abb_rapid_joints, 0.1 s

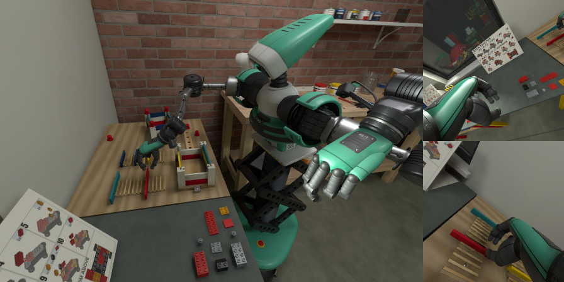R joints 103 26 -103 92 45 -73 89, 630 -54 854, 13 -4 -99, 97 -18 14, 16, tips 15 31 125, 24 62 126, 6 62 126, -10 40 66, -21 39 59. L joints 116 112 -62 117 101 -92 6, 336 475 1109, 0 0 -100, -100 1 0, 16, tips 15 -31 124, 24 -62 125, 6 -62 125, -10 -40 66, -22 -39 60. Torso joints 185. Base. Camera 651 649 1385, -34 -78 -52, -92 38 3
T_ROB_R: MoveAbsJ [103.3,26.1,-102.6,92.5,45.0,-72.7,88.5], vmax, fine, tool0;
T_ROB_R: g_MoveTo 16.3;
T_ROB_R: Set_thumb [15.1,31.0,124.7];
T_ROB_R: Set_index [24.1,62.3,125.7];
T_ROB_R: Set_middle [6.3,62.4,125.5];
T_ROB_R: Set_ring [-10.0,40.1,65.7];
T_ROB_R: Set_little [-21.0,39.1,59.3];
T_ROB_L: MoveAbsJ [115.6,112.1,-61.7,116.5,101.1,-92.2,6.1], vmax, fine, tool0;
T_ROB_L: g_MoveTo 15.6;
T_ROB_L: Set_thumb [15.2,-31.5,123.8];
T_ROB_L: Set_index [24.2,-61.9,125.2];
T_ROB_L: Set_middle [6.1,-62.3,125.0];
T_ROB_L: Set_ring [-10.1,-39.7,66.2];
T_ROB_L: Set_little [-21.5,-38.7,59.8];
Set_torso [185.3];
Set_base [0.0,0.0,0.0];

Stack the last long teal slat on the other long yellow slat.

T_ROB_R: MoveAbsJ [101.1,20.9,-103.1,77.9,44.3,-64.6,83.5], vmax, fine, tool0;
T_ROB_R: g_MoveTo 16.6;
T_ROB_R: Set_thumb [14.4,30.3,124.7];
T_ROB_R: Set_ring [-10.0,40.1,65.2];
T_ROB_R: Set_little [-20.7,39.1,59.4];
T_ROB_L: MoveAbsJ [115.6,112.1,-61.8,116.5,101.1,-92.1,6.1], vmax, fine, tool0;
T_ROB_L: g_MoveTo 15.7;
T_ROB_L: Set_thumb [15.2,-31.4,123.8];
T_ROB_L: Set_index [24.2,-61.1,125.3];
T_ROB_L: Set_middle [6.1,-62.4,125.0];
T_ROB_L: Set_ring [-10.1,-39.8,65.8];
T_ROB_L: Set_little [-21.1,-38.7,59.4];
